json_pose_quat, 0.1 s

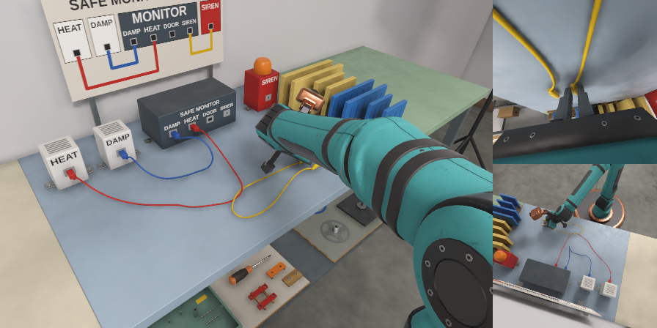R 442 -504 17, -5 -66 -75, 100 -7 0, 11. Camera 166 212 579, 43 -66 -62, -82 -57 4
{"arm": {"position": [0.442, -0.504, 0.017], "rotation": [0.239, 0.685, 0.638, -0.258], "gripper": 0.011}}

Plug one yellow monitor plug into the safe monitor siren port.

{"arm": {"position": [0.442, -0.503, 0.019], "gripper": 0.000}}
